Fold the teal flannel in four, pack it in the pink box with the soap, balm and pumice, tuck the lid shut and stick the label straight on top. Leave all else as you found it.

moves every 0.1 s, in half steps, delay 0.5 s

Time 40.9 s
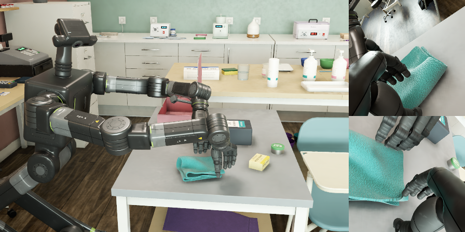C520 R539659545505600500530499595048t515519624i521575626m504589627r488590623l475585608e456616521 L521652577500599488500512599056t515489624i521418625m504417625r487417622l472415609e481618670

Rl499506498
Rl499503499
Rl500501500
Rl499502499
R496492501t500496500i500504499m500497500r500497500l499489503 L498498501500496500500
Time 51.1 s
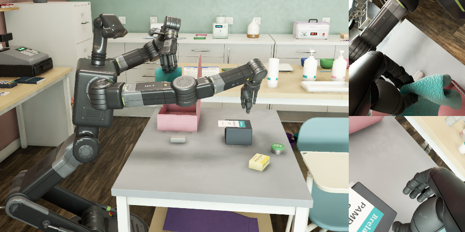C520 R579637650504600501497499600050t515514624i521579625m504580625r487580622l472582609e509604603 L492600680512599498530498595004t517465625i524446626m504446625r487452622l472451610e472591763

hold
L520518507
L543538515
L558552522
L556546521
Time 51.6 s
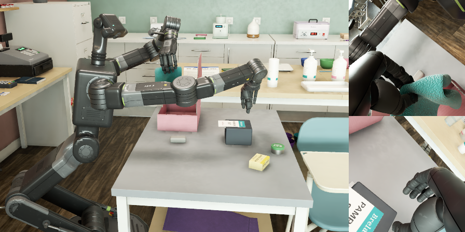C520 R579637649505600501497499600050t515514624i521579625m504580625r487580622l472582609e509604603 L492600679512599498530498595004t517465625i524446626m504446625r487452622l472451610e472591763

L536530514
L515512505
hold
hold
hold
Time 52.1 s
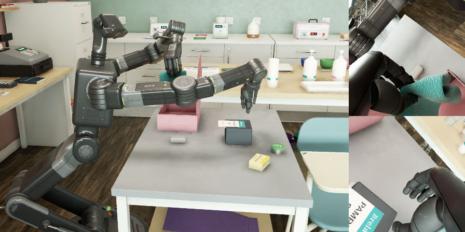C520 R579637649505600501497499600050t515514624i521579625m504580625r487580622l472582609e509604603 L500608682512599498530498595004t517465625i524446626m504446625r487452622l472451610e473597764

hold
hold
hold
hold
L496498501
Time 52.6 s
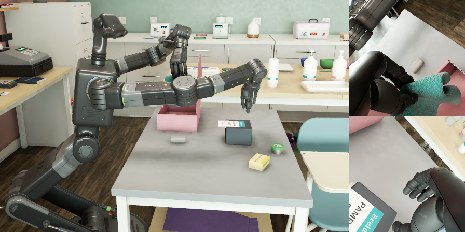C520 R579637649505600502497499600050t515514624i521579625m504580625r487580622l472582609e509604602 L504610683512599498530498595004t517465625i524446626m504446625r487452622l472451610e473598763

hold
hold
L497504499
L499536486
L500572472500498500500e507536497
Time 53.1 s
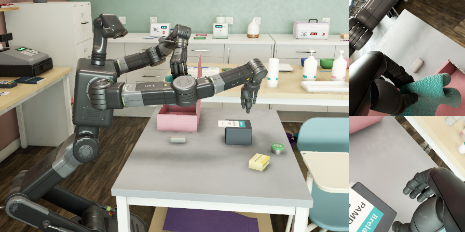C520 R579637649505600501497499600050t515514624i521579625m504580625r487580622l472582609e509604603 L504611683512599498530498595004t517465625i524446626m504446625r487452622l472451610e473598763

L499594464e507544497
L499592466e507544495
L499584477e504546499
L499580492e498546505
L502576516
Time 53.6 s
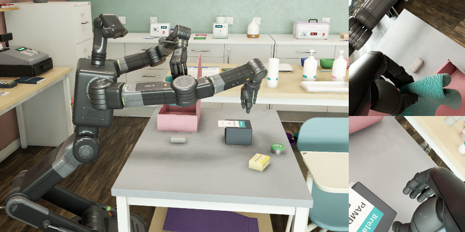C520 R579637649505600501497499600050t515514624i521579625m504580625r487580622l472582609e509604603 L504615682512599498530498595004t517465625i524446626m504446625r487452622l472451610e474602763

L504570537
L504564554
L505558562
L507552566
L505548567
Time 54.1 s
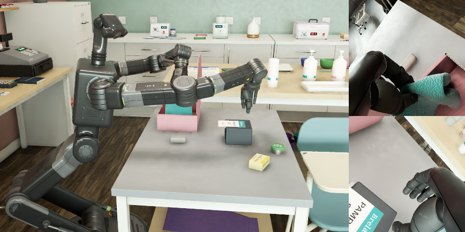C520 R579637649505600502497499600050t515514624i521579625m504580625r487580622l472582609e509604602 L504636676512599499529498596004t517465625i524446626m504446625r487452622l472451610e474612764

L504544563
L504538552e471514529
L502536527
L500534506
L498524494
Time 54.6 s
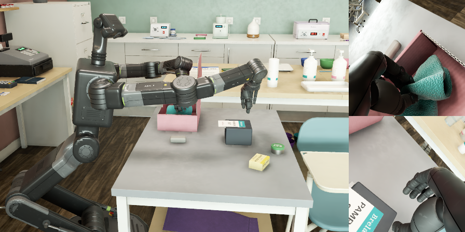C520 R579637649505600501497499600050t515514624i521579625m504580625r487580622l472582609e509604603 L506651689512599498529498596004t517465625i524446626m504446625r487452622l472451610e466622774

hold
hold
hold
R499502481500516500500t500494500i500506500m500505499r500506500l500504500 L498498501t502470487i496516493m500506497r500498500l499497500
R498506462500532500500t500489500i500512500m500511499r500511500l500510499 L499494503t500488495i498500498m500495499r500492500l498488501
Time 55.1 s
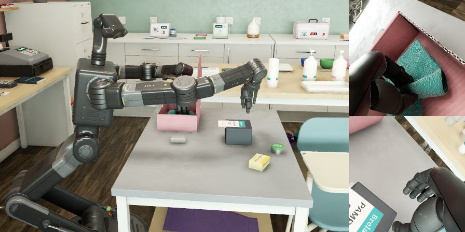C520 R579637649505600501497499600050t515514624i521579625m504580625r487580622l472582609e509604603 L507661697512599498529498596004t517465625i524446626m504446625r487452622l472451610e462625777

R498510445501544502500t500489500m500510500r500510500l500510499 L500492504t498510499i498484500m500483500r498474502l499476501
R496510446503544501500i500506500 L500490504t498519500i499477500m500486500r499474500l501479500
R498510447503544501500 L499484509t499521500i498480498m500484500r501482499l502483499
R499510449502544499500m500501500 L499476513t500512500i497486498l502492499
R500510451500544500500 L500460515t500503500m500495500l501495499
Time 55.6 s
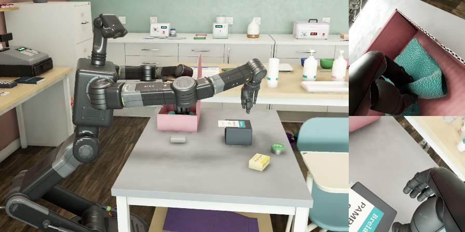C520 R579637646505600501506499600061t515509624i521585625m504585625r487586622l472588609e509606596 L507661697512599498529498596006t517465625i524444626m504444625r487449622l471447610e462625777

R498510451500542500500 L499444513i500501500
R499508449501544502500e473498448 L499414509i501504501
R499510449501544502500 L499400503t500499500
R499508449502544499500 L497424499
R498510451500542500500 L497466499
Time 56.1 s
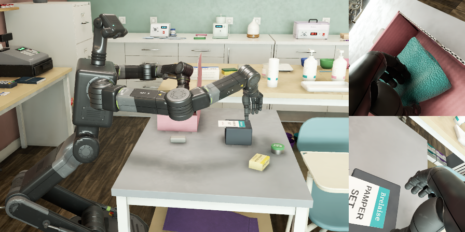C520 R579640634504600500542498591074t515502624i521591625m504591625r487591622l472592608e503611577 L507657699512599498529498596049t515485624i520419624m504423625r487423622l473422610e461623778

R499510449500544500500
R500508452501544502500 L499498503
R500508451501544502500
R500508451500542500500
R499508449500542500500
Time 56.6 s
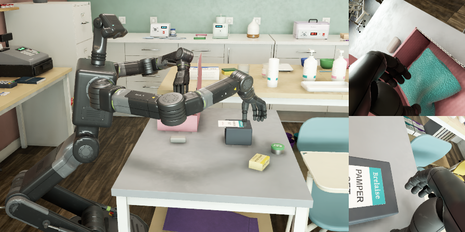C520 R579643621504600500571498570074t515502624i521591625m504591625r487591622l472592608e496611565 L507640700512599498529498596045t515483624i521423625m504423625r488423622l473421609e463616778

R500510451500544500500
R500510451501544502500
R498510451501544502500e485494484
R499508449500544500500
R498508451500542500500
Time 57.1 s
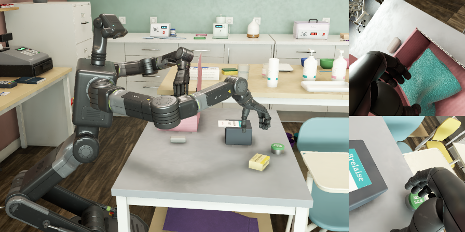C520 R580646609503600499591498541074t515502624i521591625m504591625r487591622l472592608e491611558 L507640700512599498529498596045t515483624i521423625m504423625r488423622l473421609e463616778

R500508451500542500500
R500510451501544502500
R500510451500544500500
R500508451500544500500
R500508451500542500500
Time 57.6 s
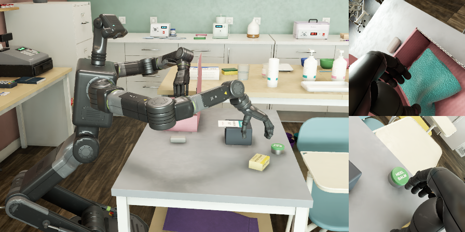C520 R580649596502600499600498505074t515502624i521591625m504591625r487591622l472592608e488610555 L507640700512599498529498596045t515483624i521423625m504423625r488423622l473421609e463616778

R500508451501542502500
R497510449501544502500
R499508453500542500500
R499504470500528500500
hold
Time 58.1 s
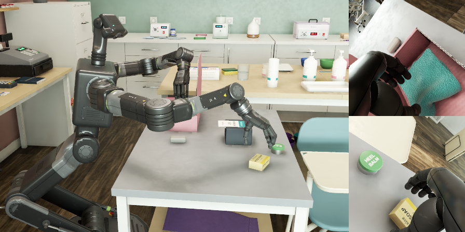C520 R580652585501600499596499473074t515502624i521591625m504591625r487591622l472592608e487611554 L507640700512599498529498596045t515483624i521423625m504423625r488423622l473421609e463616778

hold
hold
hold
R498496501
hold
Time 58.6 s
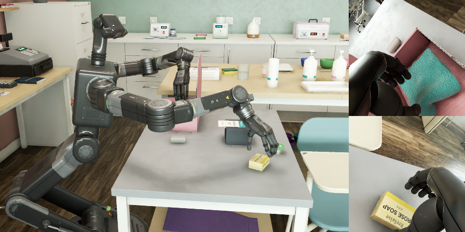C520 R581654575500600500584500445074t515502624i521591625m504591625r487591622l472592608e488612555 L507640700512599499529498596045t515483624i521423625m504423625r488423622l473421609e463616778

hold
R496518501e500500500
R494540502
R494554502
R496548501
R498526501
R498508501
hold
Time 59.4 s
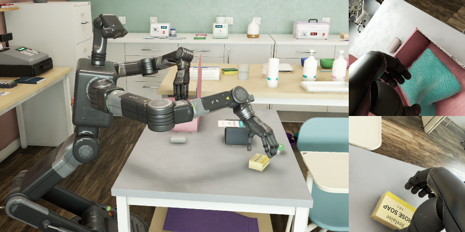C520 R580658575500600500584500445074t515502624i521591625m504591625r487591622l472592608e487612554 L507640700512599498529498596045t515483624i521423625m504423625r488423622l473421609e463616778

hold
Rt500507500i500493500m500494500r500495500l500494501
Rt500513500i500488500m500489500r500490500l500488501
Rt500513500i500487500m500488500r500489500l500489500
Rt500506500i500494500l500497499
Rt500504500i500498500m500499500r500494500l500498499
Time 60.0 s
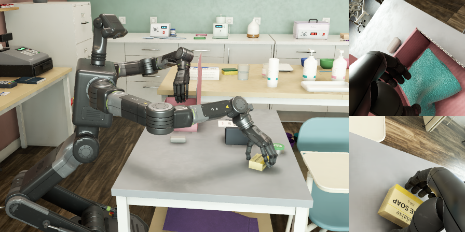C520 R580664575500600500584500445074t515502624i521591625m504591625r487591622l472592608e487614554 L507640700512599498529498596045t515483624i521423625m504423625r488423622l473421609e463616778

Rt501507500i500497500
Rt501511499i500495500m500499500
Rt500510499
R495478504t500511498i500492499m500496499l500497500 L496490510500492500500
R488444509500498500500 L493472526498478501500e475482525
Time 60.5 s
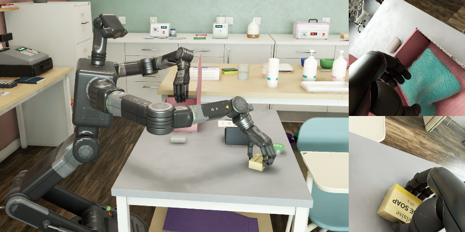C520 R580664575500600500584500445050t515514624i521579625m504579625r487580622l473580610e487614554 L507640700512599499529498596045t515483624i521423625m504423625r488423622l473421609e463616778

R467424526499494498500t499511498r501497499 L490458540498464501500
R436432551499488498500t499512499l500499500 L488452546498460501500
R413454569500484500500 L489452548498460501500
R403470575501482502500 L490452545496460501500
R402476578501480502500e474488478 L491454547497458503500
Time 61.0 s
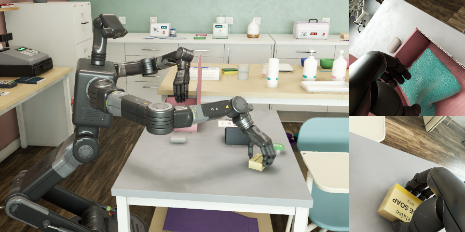C520 R580663575500600500584500445048t516516624i521578625m504579625r487578622l473577609e487613554 L507640701512599499526498597045t515483624i521423625m504423625r488423622l473421609e462615779

R402476578500480500500 L490454545497460503500
R401474580500480500500 L489452548498460501500
R399476581501482502500 L489452548498460501500
R401476580501482502500 L489452548498458501500
R402476578501480502500 L490454545497460503500
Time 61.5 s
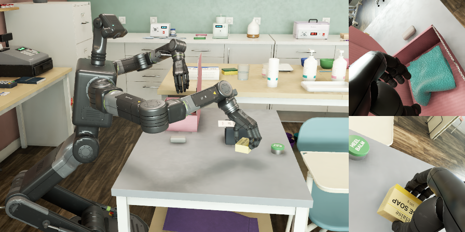C520 R563651589500600500589500455048t516515625i521578625m504578625r488577622l473576609e480611548 L505629712511599500493500600045t515483624i521423625m504423625r488423622l473421609e451609788

R400476579501480502500e513486512 L490454545497458503500e463472515
R400476579501480502500e521480520 L490454545499460503500
R403478580501482502500 L490452545498460501500
R403478581501480502500 L490452545498460501500
R410478587500482500500 L491454547499460503500
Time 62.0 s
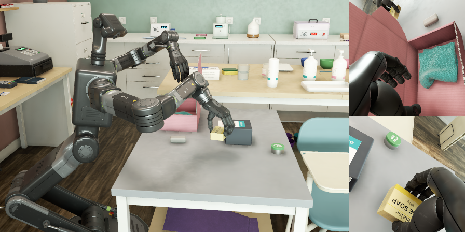C520 R541645607501600500595499469048t516515625i521578625m504578625r488577622l473576609e478609546 L503618723509600502460502592045t515483624i521423625m504423625r488423622l473421609e441604793

R415478596498484501500t498513498m500498500r500499500l501499500e569460576 L491454547499458503500
R428480606501486502500e568432596 L490452545499460503500
R441484612501490502500e559406610 L490452545498460501500
R459488618501492502500e546396626 L488452546498460501500e491488504
R476490619e536410634 L488452546498460501500e482480498
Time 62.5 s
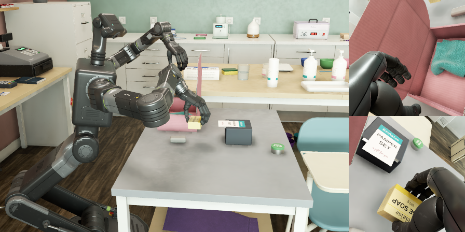C520 R518640626500600500599500485048t516515625i521578625m504578625r488577622l473576609e486604553 L501607734506600502432503573045t515483624i521423625m504423625r488423622l473421609e434599796

R490494622500500500500e533442637 L489454543497460503500e485476500
R501498622e520454638 L491454542499458503500
R508496624502504499500e509458632 L491452542499458503500
R511496620e502472624 L490452540499460503500
R509496621502504499500e500492625 L488450541499460503500
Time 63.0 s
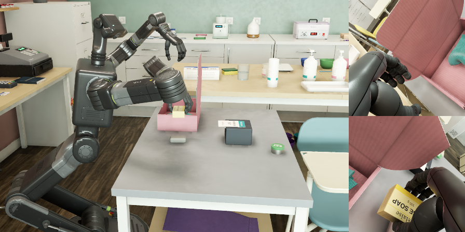C520 R504637652500600500600500494048t515515625i521578625m504578625r488578622l473576609e500584581 L499596745504600502411502546045t515483624i521423625m504423625r488423622l473421609e430595797

R510498623500504500500e497504622 L488452541498460501500
R512498622e489508618 L492462533498468501500
R512498622502504499500l499500500e483514614 L494478517500482500500
R512496622e480526611
R510496623502504499500
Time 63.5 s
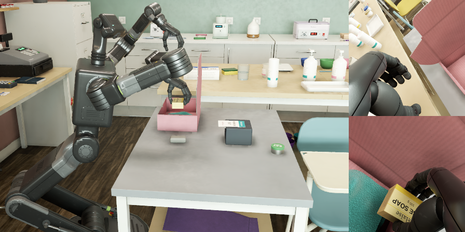C520 R505637679500600499600500492048t515515625i521578625m504578625r488578622l473576609e503577606 L497586755501600501402501517045t515483624i521423625m504423625r488423622l473421609e428590796

R508496596
R504496552502502499500 L499496496
Rt500512498l501499500
hold
hold
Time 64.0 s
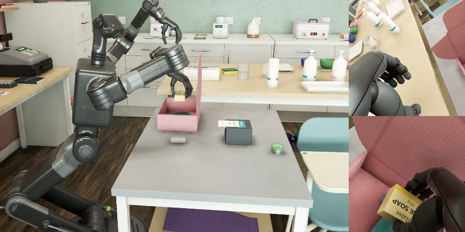C520 R508637712500600499599500489048t514515624i521578625m504578625r488578622l472577609e498581641 L496579762500600500400500496045t515483624i521423625m504423625r488423622l473421609e428586795

R499498498
hold
R499514498
R499544496e512538504
R500572494e519562505
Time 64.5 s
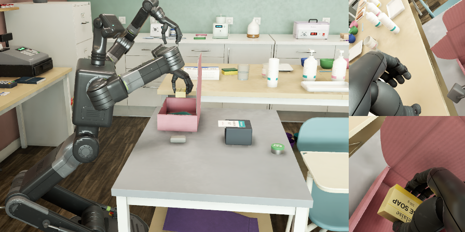C520 R509637722500600500599500487048t515515624i521578625m504578625r488578622l473577609e496582647 L496579762500600500400500496045t515483624i521423625m504423625r488423622l473421609e428586795

R499582496e520578507
R500578496e516574507
R497576497e511570506
R497564497e508566503
R497552497e504556505
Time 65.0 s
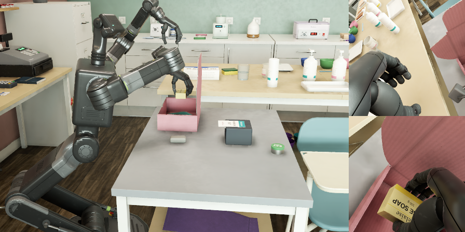C520 R509642722500600500599500488048t515515624i521578625m504578625r488578622l473577609e498588647 L496579762500600500400500496045t515483624i521423625m504423625r488423622l473421609e428586795

R499532498t501512498r499498500l500499500
R501514497
hold
hold
hold
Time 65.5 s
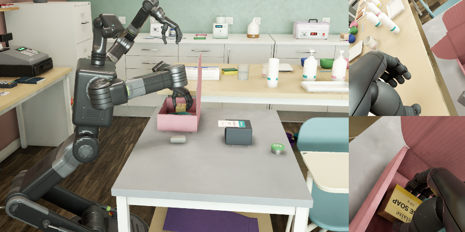C520 R509660722500600500599500488048t515515624i521578625m504578625r488578622l473577609e501604648 L496579762500600500400500496045t515483624i521423625m504423625r488423622l473421609e428586795

hold
R499498496
R500500494
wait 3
Rt499507500i500496500m500499500r500499500
Rt500501500i500499500m500499500r500499500
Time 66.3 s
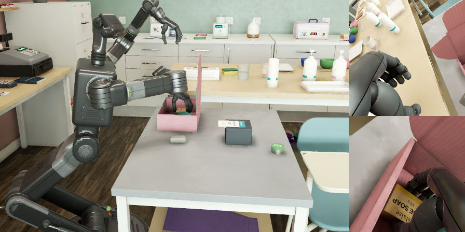C520 R509664722500600500599500488048t516515624i521578625m504578625r487578622l473577609e501606648 L496579762500600500400500496045t515483624i521423625m504423625r488423622l473421609e428586795

Rt500499500i500501500m500501500r500501500l500501500
Rt500499500i500502500m500502500r500502500l500502500
Rt500498500i500502500m500503500r500503500l500503500
Rt500498500i500503500m500503500r500503500l500504500
Rt500493500i500508500m500508500r500509500l500511500
Rt499489500i500511500m500511500r500513500l500514498
Ri500509500r501510500l500510498
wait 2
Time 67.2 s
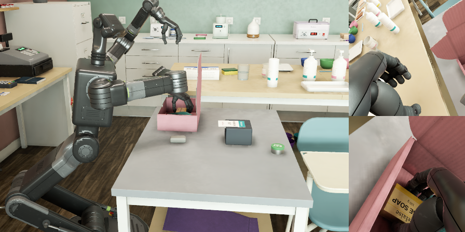C520 R509664721500600500599500488053t516512624i521580625m504581625r487580622l473579609e502606647 L496579762500600500400500496045t515483624i521423625m504423625r488423622l473421609e428586795

hold
R499476498
R499434498
R499394496
R497378493e491422493
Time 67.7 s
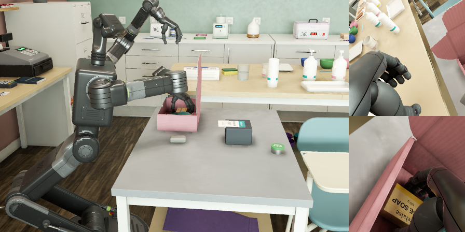C520 R509664721500600500599500488076t515501624i521592625m504592625r488593622l473594607e502606647 L496579762500600500400500496045t515483624i521423625m504423625r488423622l473421609e428586795

R493386473500498500500e493410477
R488410438500496500500e501404442
R484438405500492500500e508412411 Le500500500
R481454387500492500500e505420395
R479462381500490500500e507448392
R478464380498490501500e503462389
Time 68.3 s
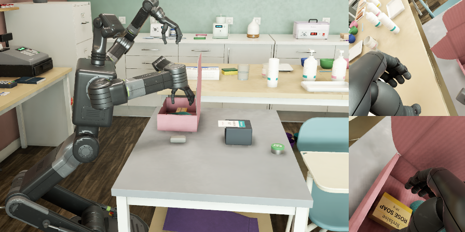C520 R509645721500600500599500488076t515501624i521592625m504592625r488593622l473594607e501593645 L496579762500600500400500496045t515483624i521423625m504423625r488423622l473421609e428586795

R479464381498490501500e492458383
R479464383498492501500e481456383
R479462383500492500500e479472377
R479464381500492500500e478490373
R481464381499490503500
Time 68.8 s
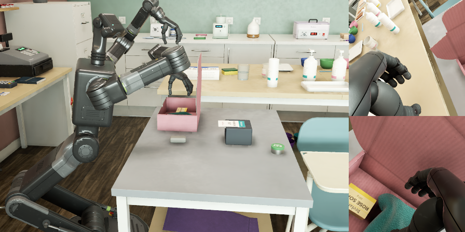C520 R505632698501600501600499494076t515501624i521592625m504592625r488593622l473594607e502576620 L496579762500600500400500496045t515483624i521423625m504423625r488423622l473421609e428586795

R483466382498490501500
R493468380498490501500
R508476380498490501500
R532486386498490501500
R559502399500490500500e446570386
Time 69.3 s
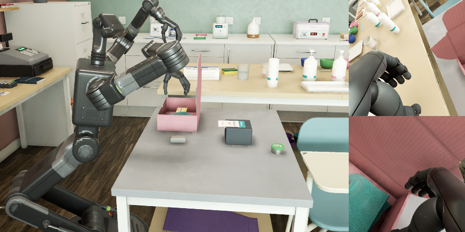C520 R500623670501600501600499501076t515501624i521592625m504592625r488593622l473594607e497571590 L496579762500600500400500496045t515483624i521423625m504423625r488423622l473421609e428586795

R581516416500492500500e452566411
R597526436500492500500e468562442
R606534452e485558463
R609538461499494498500
R609540465499494498500
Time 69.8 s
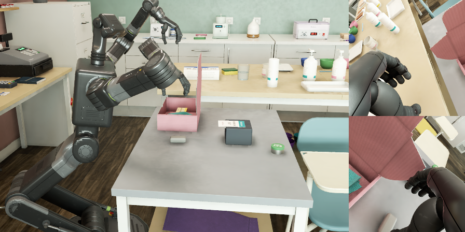C520 R503618643500600500599500510076t515501624i521592625m504592625r488593622l473594607e485582559 L496579762500600500400500496045t515483624i521423625m504423625r488423622l473421609e428586795

R610536467499494498500
R610538467499494498500
R608538468499494498500
R608538468501494497500e519514516
R610538469501494497500e523514519
